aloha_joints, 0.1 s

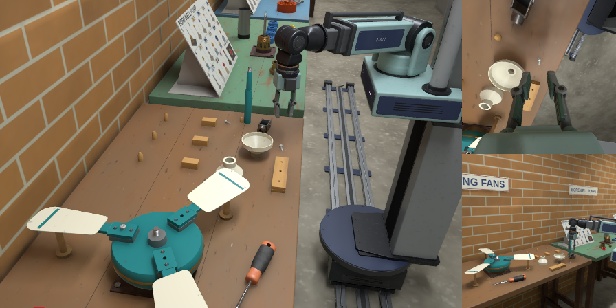R joints -40 96 21 31 0 -96 -67, 441 327 999, 0 0 -100, -96 -30 0, 30. Torso joints 683. Base. Camera 443 1525 1601, 11 -83 -54, -99 -15 2
[-0.697, 1.676, 0.021, 0.031, 0.000, -1.675, -1.174, 0.31, 0.683, 0.000, 0.000, 0.000]

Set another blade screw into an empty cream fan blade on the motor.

[-0.697, 1.583, 0.020, 0.030, 0.000, -1.581, -1.192, 0.31, 0.683, 0.000, 0.000, 0.000]
